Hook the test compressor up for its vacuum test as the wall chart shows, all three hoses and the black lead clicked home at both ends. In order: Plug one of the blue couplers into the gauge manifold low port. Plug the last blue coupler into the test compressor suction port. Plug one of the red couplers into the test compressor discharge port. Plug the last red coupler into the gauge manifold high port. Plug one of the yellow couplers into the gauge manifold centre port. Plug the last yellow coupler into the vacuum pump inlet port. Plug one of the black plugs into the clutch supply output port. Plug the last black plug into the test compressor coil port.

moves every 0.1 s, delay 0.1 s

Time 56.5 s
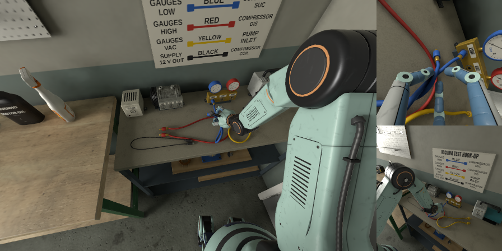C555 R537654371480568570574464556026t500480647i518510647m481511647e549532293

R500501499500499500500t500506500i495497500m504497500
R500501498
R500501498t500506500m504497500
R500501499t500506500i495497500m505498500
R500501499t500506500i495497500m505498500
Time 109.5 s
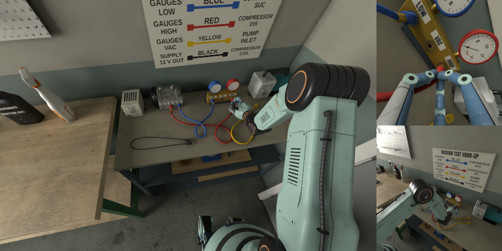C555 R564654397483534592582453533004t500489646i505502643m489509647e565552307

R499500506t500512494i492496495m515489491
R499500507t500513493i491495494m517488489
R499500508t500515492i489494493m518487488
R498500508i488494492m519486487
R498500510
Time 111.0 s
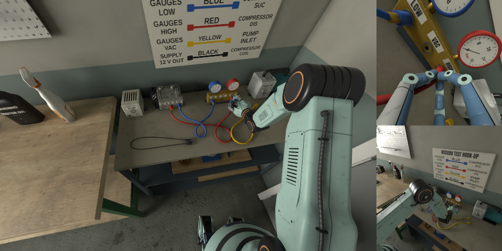C555 R563654400483535592582453533004t500489646i504502642m488508647e564553308

R501501498
R501501497t500513493i492495495m518488489
Rt500514492i490494493m519487487
Rt500515492i489494493m520486487
R501500498
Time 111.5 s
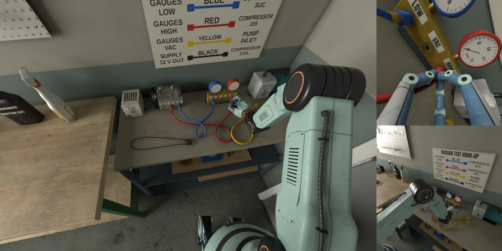C555 R563654400483534592582453533004t500489646i504502643m488509647e565553307

hold
Rm520487487
R501499497t500509494i495497496m514490491
R501497496t500498498i506503501m502497496
R502491494t500491500i514508504m494501499
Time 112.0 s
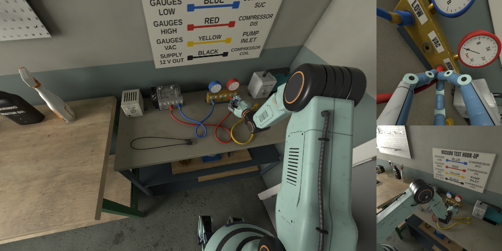C555 R563653399483534592582453533005t500488646i504502642m489509647e565552307

R502485492500501500500t500490500i515509504m493502499
R504483492499503500500t500492501m491503502
R506484494498506500500t500497500i505503501m496502501
R510488495497511501500
R512493496497515502500t500501500
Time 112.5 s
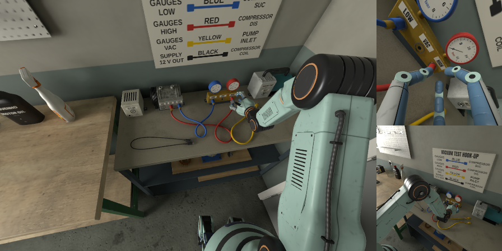C555 R567646396491537593585454526026t500479646i518510646m482511647e563544302

R513497496496516501500
R514501496496517501500
R514503496496517501500
R514504497495517501500
R514504497495518501500
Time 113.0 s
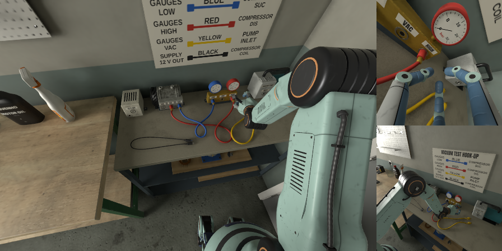C555 R575646394518544588591458502026t500479646i518510646m482511647e557541300

R514504497496518501500
R514504497496517501500
R514504497496517501500
R514505497496518501500
R514507497495517501500
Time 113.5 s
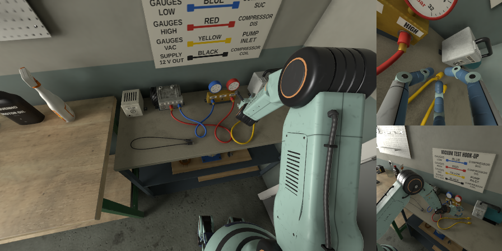C555 R584649391544551574588459476026t500479646i518510646m482511647e553542302

R513510497495516501500
R512512497496515501500
R509511498498511501500
R506508499498507501500
R503504499499504500500
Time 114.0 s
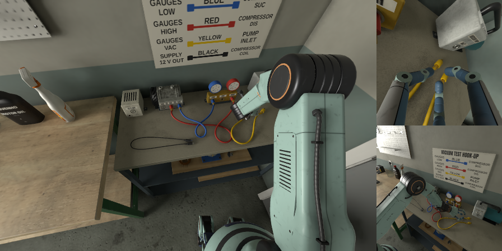C555 R590654390558556559581459459026t500479646i518510646m482511647e551546305

hold
R500500500
hold
R501500501
R504502504
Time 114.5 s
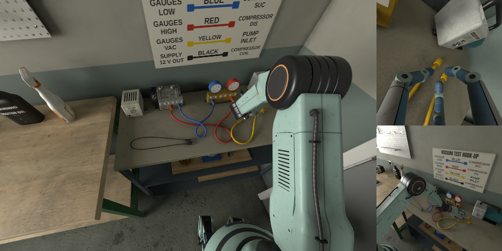C555 R590655390559556558581459458026t500479646i518510646m482511647e551547305

R508505507
R512507512500501500500
R514509515
R512511513
R509511509
